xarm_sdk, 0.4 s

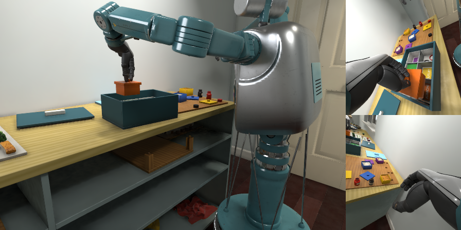R 499 -371 1042, -5 32 -95, 81 57 15, 48, tips 15 15 124, 21 78 126, 4 78 125. L 403 511 980, 0 -3 -100, -59 81 -3, 7, tips 15 -36 124, 25 -57 126, 6 -58 125. Base. Camera -266 1022 1068, 63 -73 -27, -75 -66 2
right.set_servo_cartesian([498.7, -371.3, 1041.9, 171.0, -16.8, 127.7])
right.set_gripper_position(425)
right.move_thumb(15.3, 15.5, 124.5)
right.move_index(21.1, 78.4, 125.6)
right.move_middle(4.1, 78.4, 125.3)
left.set_servo_cartesian([403.2, 511.3, 980.1, -178.6, -1.0, -143.8])
left.set_gripper_position(64)
left.move_thumb(15.3, -35.6, 124.2)
left.move_index(24.8, -57.4, 125.8)
left.move_middle(5.9, -58.3, 125.4)
base.move(0.0, 0.0, 0.0)

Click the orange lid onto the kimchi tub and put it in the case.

right.set_servo_cartesian([498.8, -371.5, 1042.0, 171.0, -16.8, 127.7])
right.set_gripper_position(427)
right.move_thumb(15.6, 14.8, 124.5)
right.move_index(21.1, 78.5, 125.8)
right.move_middle(4.2, 78.6, 125.4)
left.set_servo_cartesian([402.4, 514.4, 974.1, -178.8, -1.0, -143.7])
left.set_gripper_position(0)
left.move_thumb(16.9, -49.2, 119.6)
left.move_index(22.4, -50.6, 123.2)
left.move_middle(6.3, -52.0, 122.7)
